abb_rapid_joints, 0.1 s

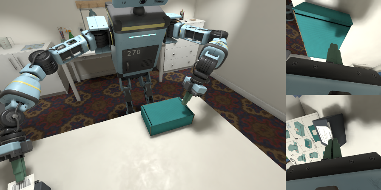R joints 91 68 -87 53 -55 29 -131, 625 -644 894, 75 5 -66, -66 -4 -75, 2. L joints 109 28 -93 85 -80 68 -39, 552 69 939, 0 -36 -93, 100 -5 2, 0. Torso joints 443. Base. Camera 954 -303 1391, -74 27 -62, 36 93 -2
T_ROB_R: MoveAbsJ [91.3,67.6,-87.3,52.8,-54.6,28.7,-131.1], vmax, fine, tool0;
T_ROB_R: g_MoveTo 2.3;
T_ROB_L: MoveAbsJ [108.9,28.0,-92.8,84.5,-80.4,67.9,-39.1], vmax, fine, tool0;
T_ROB_L: g_MoveTo 0.0;
Set_torso [443.0];
Set_base [0.0,0.0,0.0];

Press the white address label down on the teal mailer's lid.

T_ROB_R: MoveAbsJ [95.0,70.0,-89.5,56.9,-59.2,29.6,-125.5], vmax, fine, tool0;
T_ROB_R: g_MoveTo 0.0;
T_ROB_L: MoveAbsJ [109.1,28.4,-92.7,85.1,-80.5,67.9,-38.8], vmax, fine, tool0;
T_ROB_L: g_MoveTo 0.4;
